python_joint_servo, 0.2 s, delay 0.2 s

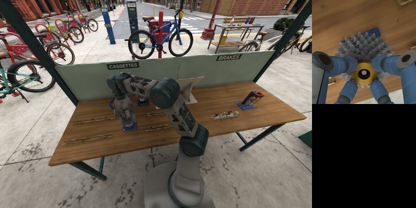R joints 28 -74 32 74 -1 74 -154, 517 253 153, 0 0 -100, -93 -36 0, 35, tips 0 -26 158, 28 0 157, 0 27 158, -27 0 157. Torso joints 595. Base. Head -12 45. Camera 20 146 720, 69 -15 -71, -21 -98 0
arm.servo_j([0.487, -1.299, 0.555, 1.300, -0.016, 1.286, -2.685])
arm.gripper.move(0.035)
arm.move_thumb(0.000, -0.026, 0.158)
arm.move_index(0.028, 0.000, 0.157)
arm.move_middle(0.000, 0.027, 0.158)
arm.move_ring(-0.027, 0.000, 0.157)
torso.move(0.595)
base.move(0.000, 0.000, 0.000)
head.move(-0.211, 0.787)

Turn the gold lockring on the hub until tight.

arm.servo_j([0.483, -1.297, 0.557, 1.298, -0.008, 1.290, -2.676])
arm.gripper.move(0.022)
arm.move_thumb(0.000, -0.019, 0.156)
arm.move_index(0.020, 0.000, 0.155)
arm.move_middle(0.000, 0.019, 0.155)
arm.move_ring(-0.019, 0.000, 0.155)
